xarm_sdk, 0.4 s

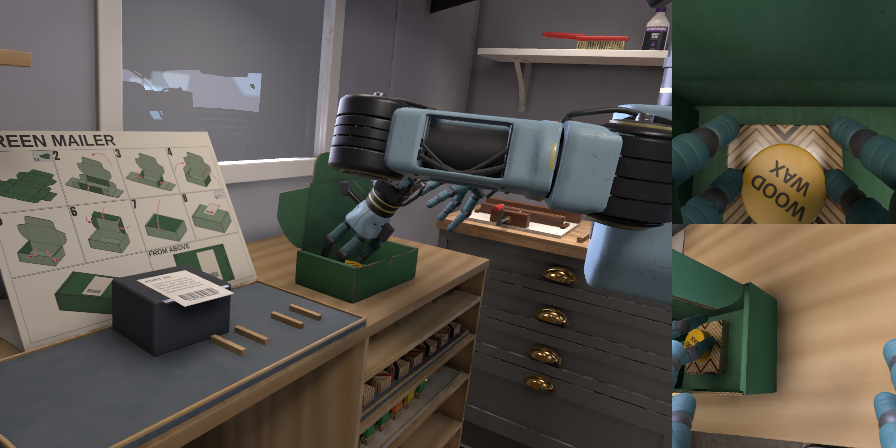R 469 -210 1020, 57 40 -72, -3 -86 -50, 112, tips 19 -66 131, 19 67 131, -19 66 131, -19 -66 131. L 556 14 934, 53 -2 -85, -5 -100 0, 52, tips 19 34 131, 19 -34 131, -19 -32 130, -19 32 130. Base. Camera 6 844 1226, 55 -80 -22, -81 -58 8
right.set_servo_cartesian([468.8, -209.9, 1019.9, -144.9, -28.9, -20.7])
right.set_gripper_position(850)
right.move_thumb(18.7, -66.1, 131.1)
right.move_index(18.6, 66.5, 131.1)
right.move_middle(-18.6, 66.5, 130.8)
right.move_ring(-18.6, -65.9, 131.3)
left.set_servo_cartesian([555.7, 14.3, 933.6, -179.8, -32.1, -2.7])
left.set_gripper_position(392)
left.move_thumb(18.5, 33.9, 130.9)
left.move_index(18.6, -33.9, 130.9)
left.move_middle(-18.6, -32.2, 130.4)
left.move_ring(-18.6, 32.4, 130.5)
base.move(0.0, 0.0, 0.0)

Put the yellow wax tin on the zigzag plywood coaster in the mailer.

right.set_servo_cartesian([469.0, -209.9, 1019.8, -144.9, -28.9, -20.7])
right.move_thumb(18.7, -66.2, 130.8)
right.move_index(18.6, 65.7, 130.5)
right.move_middle(-18.6, 66.4, 130.9)
right.move_ring(-18.6, -65.8, 131.3)
left.set_servo_cartesian([555.9, 12.8, 934.0, -179.8, -32.1, -2.7])
left.set_gripper_position(397)
left.move_thumb(18.5, 33.6, 130.9)
left.move_index(18.6, -34.2, 131.0)
left.move_middle(-18.6, -27.2, 130.4)
left.move_ring(-18.6, 27.5, 130.5)
base.move(-0.1, -0.1, 0.0)
